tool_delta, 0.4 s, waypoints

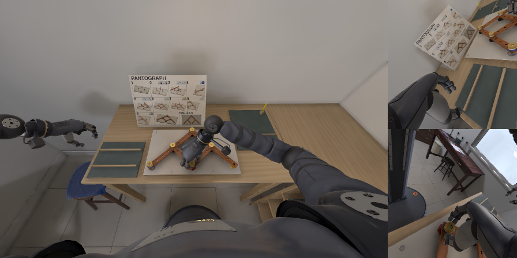R -5 570 237, 1 100 0, -84 1 -54, 30, tips 15 25 124, 24 70 125, 7 69 125, -9 40 66, -21 39 60. L -475 489 311, 0 100 0, -56 0 -83, 41, tips 15 -19 124, 24 -75 125, 6 -75 125, -10 -40 65, -21 -39 59. Base. Head -9 53. Camera 641, 0 80 61, 100 0 0

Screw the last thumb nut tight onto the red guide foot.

R498501500500499400492t500506501i500493501m500493500r500500499l500500500 L500500500500500500501t500500500i500500500m500500500r500500500l500499499 B500500500
